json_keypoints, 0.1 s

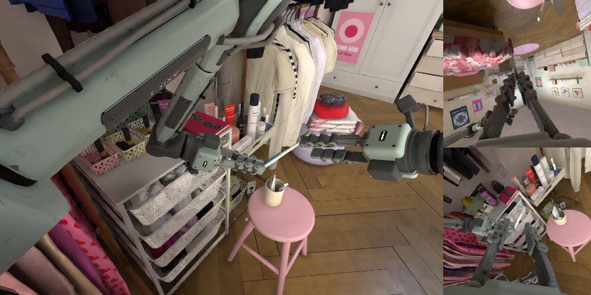R 552 16 874, 39 78 -50, 33 -62 -71, 34. L 543 133 782, 44 -82 -36, 88 47 0, 10. Head 26 38. Camera 146 38 1152, 71 35 -62, 44 -90 0
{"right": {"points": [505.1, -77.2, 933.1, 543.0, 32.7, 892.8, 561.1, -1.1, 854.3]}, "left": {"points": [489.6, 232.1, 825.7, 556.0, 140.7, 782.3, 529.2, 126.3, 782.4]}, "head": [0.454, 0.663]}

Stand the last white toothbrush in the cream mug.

{"right": {"points": [508.7, -70.9, 929.1, 546.7, 39.0, 888.8, 564.8, 5.2, 850.3]}, "left": {"points": [489.7, 232.1, 825.6, 554.3, 139.8, 782.3, 530.9, 127.2, 782.3]}, "head": [0.454, 0.661]}
